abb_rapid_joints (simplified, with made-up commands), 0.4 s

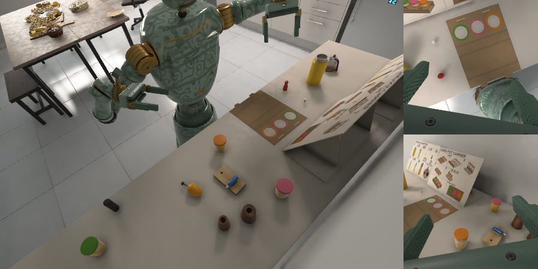R joints -7 47 60 142 -91 74 -52, 383 -315 317, 74 65 -16, 67 -69 29, 110. L joints 114 59 -62 121 -120 124 -12, 450 233 324, 34 -21 -92, -55 -83 -2, 110. Torso joints 237. Base. Camera 915 -482 762, -55 30 -78, 62 77 -14
T_ROB_R: MoveAbsJ [-6.6,47.5,60.4,142.2,-91.3,74.2,-52.3], v10, fine, tool0;
T_ROB_R: g_MoveTo 110.0;
T_ROB_L: MoveAbsJ [114.3,59.4,-61.5,120.9,-120.3,123.8,-11.7], v10, fine, tool0;
T_ROB_L: g_MoveTo 110.0;
Set_torso [236.7];
Set_base [0.0,0.0,0.0];

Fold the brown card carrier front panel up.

T_ROB_R: MoveAbsJ [-6.7,47.4,60.5,142.0,-91.2,74.3,-52.6], v60, fine, tool0;
T_ROB_L: MoveAbsJ [114.4,59.2,-61.6,120.8,-120.4,123.9,-11.6], v60, fine, tool0;
Set_base [-2.1,24.2,-0.2];
